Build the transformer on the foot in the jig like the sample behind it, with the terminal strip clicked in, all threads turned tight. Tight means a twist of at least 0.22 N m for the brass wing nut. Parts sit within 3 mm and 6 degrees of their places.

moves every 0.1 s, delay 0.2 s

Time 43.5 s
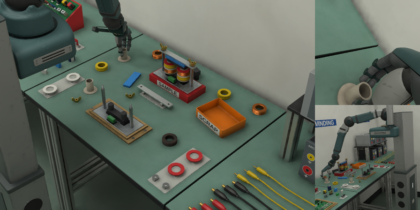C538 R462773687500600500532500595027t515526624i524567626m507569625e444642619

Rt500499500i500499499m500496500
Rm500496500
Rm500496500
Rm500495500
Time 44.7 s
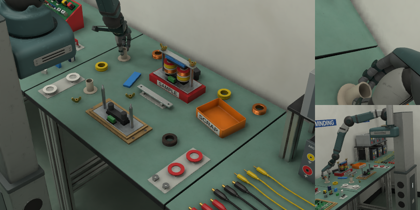C538 R462770687500600500532500595021t515527624i524564625m506563625e444638620

R500484466500502500500
R501483456500504500500t500513497i499493498
R502483450500505501500t501515496i499492498m500493497
R503484449499505500500t501517495i499491497m500492497
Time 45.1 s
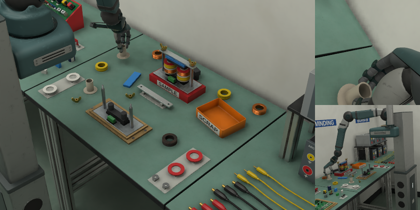C538 R463763676500600500534500594021t515527624i524564625m506563625e446626618

R504486448499505500500t502518495m500491497
R504486448499505500500
R504486448499506500500
R504486448500507500500
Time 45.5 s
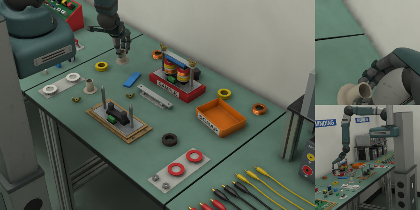C538 R464756654500600500541500591020t515527624i524563625m506563625e451615614

R503487447500507500500
R502487447499507500500
R500487447499508500500
R497488447499508500500
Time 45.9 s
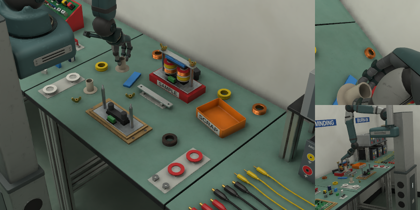C538 R465750632500600501550499586020t515527624i524563625m507562625e458609609

R493488447499508500500
R490489449500507500500
R487491451500507500500
R485494456499506500500
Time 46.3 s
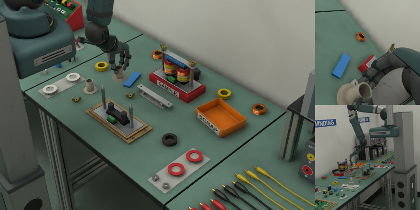C538 R464744609500600500560500580020t515527624i524563625m507562625e465607603

R487499467499504500500
R491505479
R495517490500501500500t502515496i498493498m499493497
R499527497t501512497i499494498m500494497
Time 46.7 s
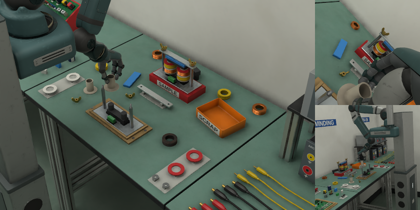C538 R458742593500600500566500575020t515527624i524563625m507562625e471613601

R501529499
R501525500
R500514500
Rm499494498
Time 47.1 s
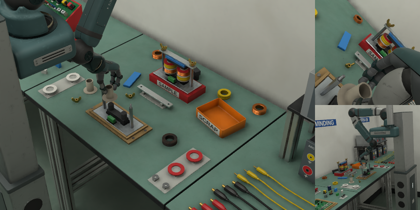C538 R458754591500600500566500575021t515527624i524563625m507563625e473626602

R500500500
hold
R500501500
R501502500
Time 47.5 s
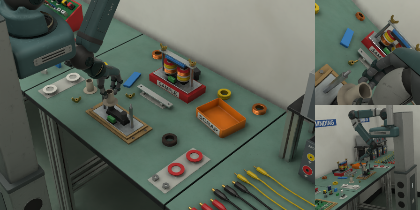C538 R457755591500600500566500575021t515527624i524563625m506563625e473628603

R501503501
R501505501500501501500
R500506500
R500508500500500500500
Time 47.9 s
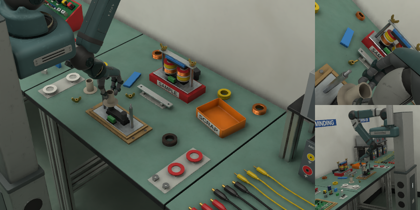C538 R458756592500600500566500575021t515527624i524563625m506563625e473629603

R500510500
R500513500
R500514500
R500510500
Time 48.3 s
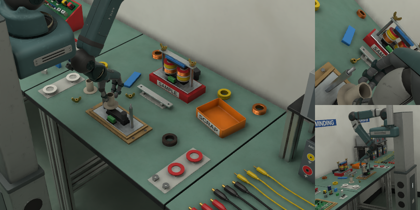C538 R458760592500600500567500575021t515527624i524563625m506563625e473633603

hold
hold
Rt501510498i499495499m500495498
Rt500503500i500498500m500498500
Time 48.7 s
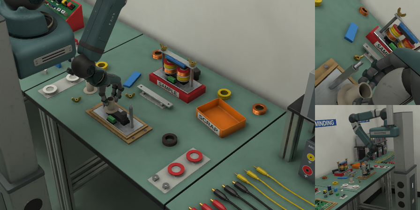C538 R458763592500600500567500575021t515527624i524563625m506563625e473636603

R500499500t500499500i500501500m500501500
R500497500t500497500i500503500m500503500
R500487500t500495500i500505500m500505500
R500475500t501495500i500507500m500509500
R500466500t501497500m500507500
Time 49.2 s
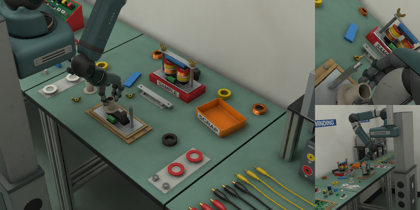C538 R458761592500600500567500575027t514524625i524566625m506565625e473633603

R500463500t501500500m500504500
R499468501
R497477504500498500500
R493487513500494500500
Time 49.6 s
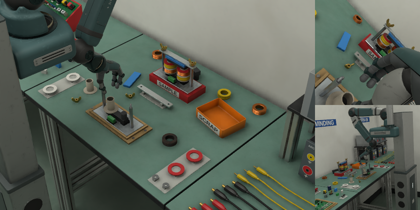C538 R458747592500600500566500575035t515521625i524572625m506572625e472618602

R487495523500490500500
R480502534500485500500
R475508541500483500500
R473512544500483500500
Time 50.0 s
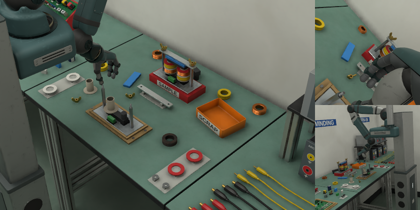C538 R452744601500600500555500583035t515522625i524572625m506572625e462612608

R474514543500485500500
R478517536500488500500
R481521529500491500500
R483526527501492500500
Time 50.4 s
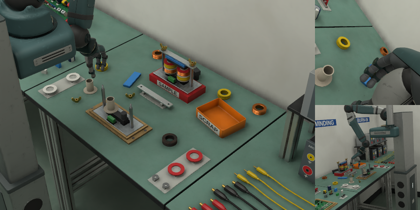C538 R442750618500600499535500594035t515522625i524572625m506572625e446614617

R483529526501492500500
R485526523500494500500
R489520517500496500500
R494511509
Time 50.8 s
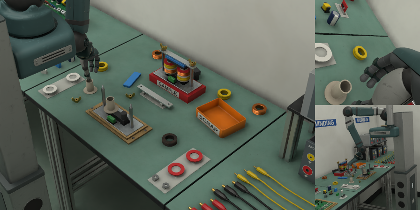C538 R435761629500600500524500597035t515522625i524572625m506572625e437623621

R498503503500499500500
hold
hold
R499508501
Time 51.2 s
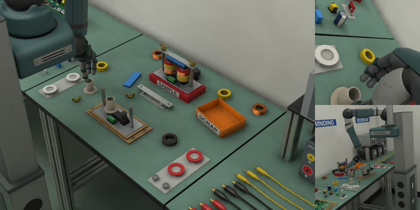C538 R433764631500600500522500598035t515522625i524572625m506572625e435625622

R499516502
R500519502
R500517501
R500510500
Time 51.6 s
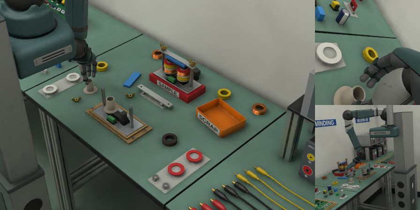C538 R433770632500600500522500598035t515522625i524572625m506572625e435631622

hold
hold
Rt500507500i499495500m500495500
hold
Rm500495500
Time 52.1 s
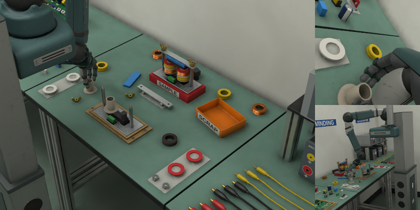C538 R433772632500600500522500598033t515523625i524571625m506571625e435633622

Rt500506500i500495500m500495500
Rt500500499m500495500
Rt500503499i500499500m500498499
Rt501511497i499497499m500496498
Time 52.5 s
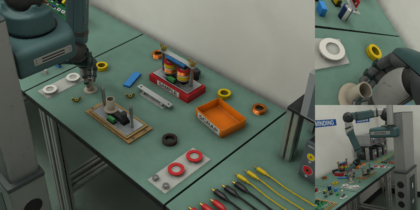C538 R433772632500600500522500598023t515528625i524566626m506566626e435633622

Rt502519495i499495498m500494497
R500498500t502520494i499493498m500493497
R500488500i499491497m500491496
R500476500t501517495
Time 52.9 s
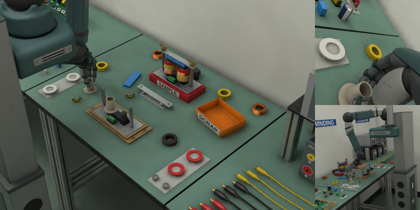C538 R433772632500600500522500598021t516530624i524566625m506566625e435633622

R500471499
R502470498m499492497
R507474492500503500500
R513477484500505500500
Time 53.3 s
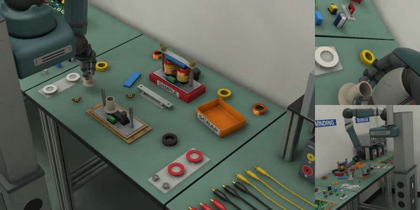C538 R433761631500600500522500597020t516530624i524566625m506565625e435622621

R522478474500509500500
R530477467500513500500
R536477464500515500500
R538479464500516500500
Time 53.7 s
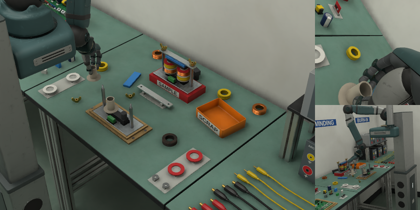C538 R442751622500600500535500594020t516530624i524566625m506565625e445613617

R538481463500517500500
R537483463500517500500
R531488465499516500500
R525495468499514500500
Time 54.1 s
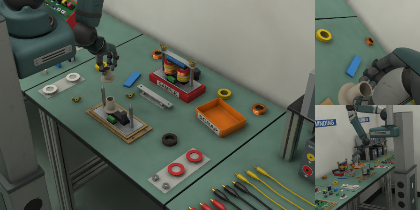C538 R459741605500600500559500581020t516530624i524566625m506565625e462606606

R520507470500512499500
R516517470500511499500
R513524467500512500500
R510526464500513500500
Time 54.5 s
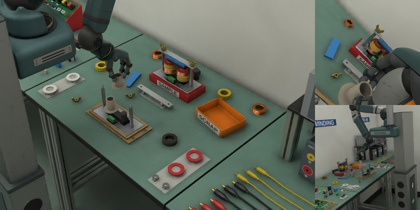C538 R467744594500600500571500570020t516530624i524566625m506565625e475611597

R506524466500512500500
R504519473499509500500
R502510485499505500500
R501503494
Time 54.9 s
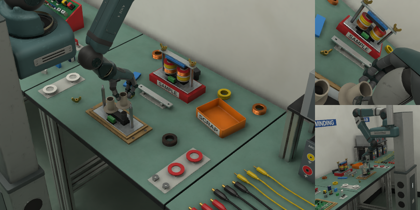C538 R470754581499600500582500557020t516530624i524566625m506565625e486625588

hold
hold
R499502499
R499503498501501500500
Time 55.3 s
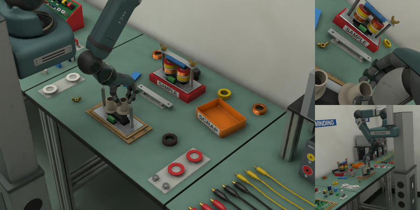C538 R470755580500600500583500556020t516530624i524566625m506565625e487627586

R499505499
R499506499
R499507499
R500509499
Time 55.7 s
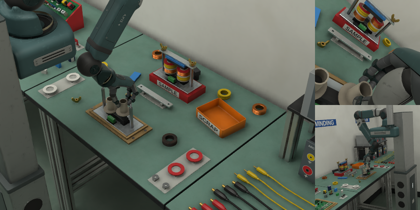C538 R469757579500600500584500555020t516530624i524566625m506565625e487630586

R500514500t500517495i498491498m501492498
R500516500
R500511500
hold
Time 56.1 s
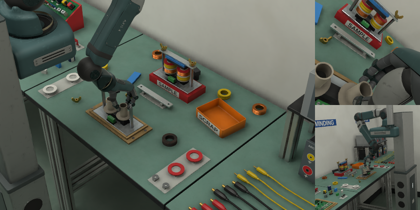C538 R469763579500600500584500555021t515530624i523566625m507566625e487635586

hold
Rt501513496i499493498m499494497
R500500500t500505499i500498499m500498499
R500499500t500499500i500501500m500501500
R500497500t500497500i500503500m501503500
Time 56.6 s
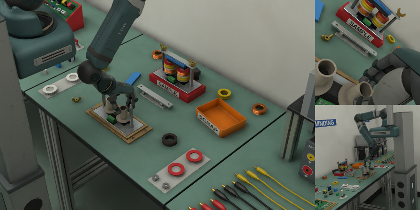C538 R469763579500600500584500555021t515530624i523566625m506565625e487636586

R500488500t500495500i500505500m500505500
R500480501t500482500i500518500m500517500
R502479506500499500500t500482500m500517500
R504482514500496500500t500486500i500511500m500512500
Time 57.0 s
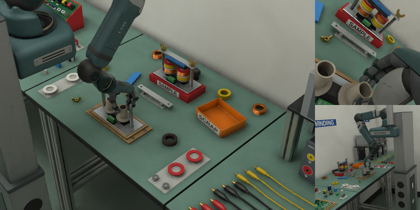C538 R469759579500600501584500555034t515523625i524573625m507572626e487631586

R509484529500492500500
R512486542500490500500t501499500
R514487550500489500500
R514487553500489500500
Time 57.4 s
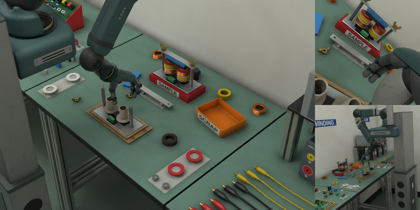C538 R472752588500600501579500561060t515509625i524584625m507584626e481619592

R514488554500490500500
R514489555500492500500
R515489555501493500500
R515490555500493500500
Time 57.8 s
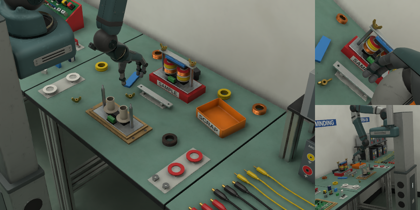C538 R478747610500600500569500573059t515510625i524584625m507584626e471607599

R514490554500493500500
R514491554500494500500
R514492554501495500500
R514494551501496500500
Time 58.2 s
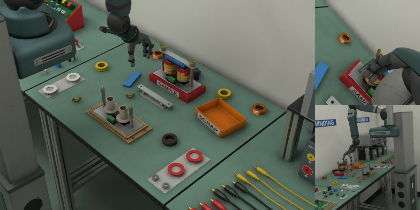C538 R484743634500600500561500579059t515510625i524584625m507584626e464602603

R512499543500496500500
R509505535500497500500
R508513532501498500500
R508520532501498499500
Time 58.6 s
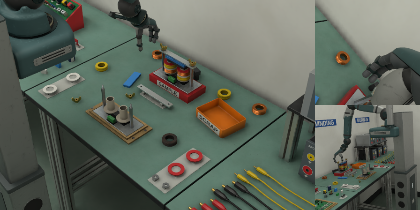C538 R489742654500600499556501583059t515510625i524584625m507584626e461606606

R509525535501497499500
R510527537
R511528539500498500500
R511528539500498500500
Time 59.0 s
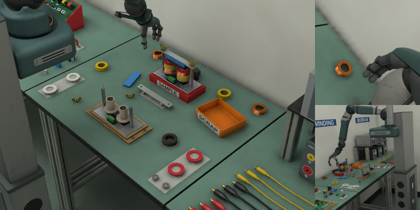C538 R493752671500600500553500585059t515510625i524584625m507584626e461621611

R510525535501498499500
R508521529
R508519526501499500500
R507518523
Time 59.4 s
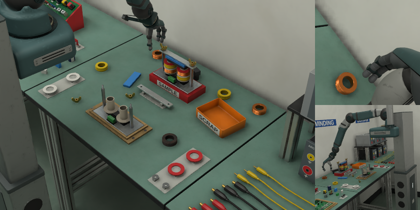C538 R496762684500600499550501586059t515510625i524584625m507584626e459640613

R504511515501499499500
hold
R500500500
R500500499500500500500
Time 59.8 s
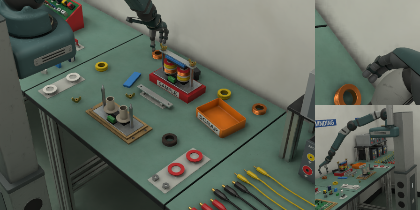C538 R499768693500600500549500587059t515510625i524584625m507584626e457653611

hold
hold
R500500500
R500504500e500504500
